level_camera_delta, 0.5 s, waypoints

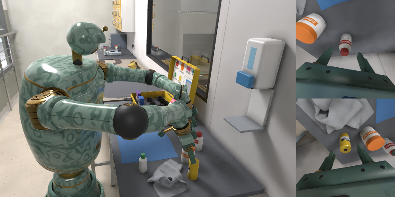R 189 545 731, 34 94 3, -10 0 100, 68. L 251 552 952, 41 91 -10, 25 0 97, 75. Base. Camera 663, 1 38 93, 100 -3 0

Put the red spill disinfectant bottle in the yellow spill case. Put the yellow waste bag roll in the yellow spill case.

R519548500499500499500 L526559493500500500500 B500500500
